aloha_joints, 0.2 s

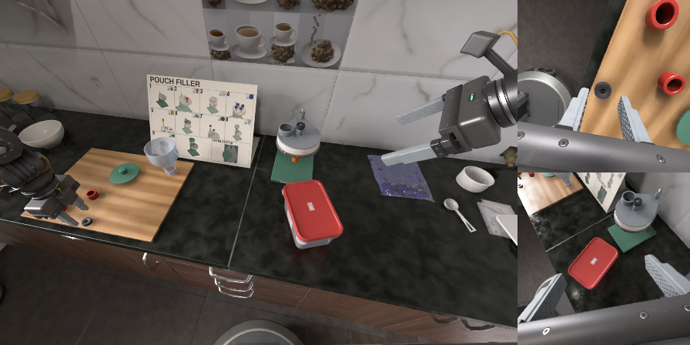R joints 111 67 -67 138 -74 19 -64, 427 -260 368, 41 49 -77, 83 -55 9, 110. L joints 103 66 -123 95 -68 3 26, 458 529 61, 0 0 -100, 100 -4 0, 42. Torso joints 771. Base. Camera 128 -1 614, 66 -1 -75, -1 -100 0
[1.799, 1.149, -2.151, 1.658, -1.189, 0.059, 0.452, 0.38, 1.931, 1.173, -1.173, 2.413, -1.288, 0.325, -1.122, 1.00, 0.771, 0.000, 0.000, 0.000]

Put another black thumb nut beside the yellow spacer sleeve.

[1.761, 1.145, -2.153, 1.649, -1.153, 0.046, 0.449, 0.38, 1.932, 1.171, -1.173, 2.412, -1.289, 0.325, -1.122, 1.00, 0.771, 0.000, 0.000, 0.000]
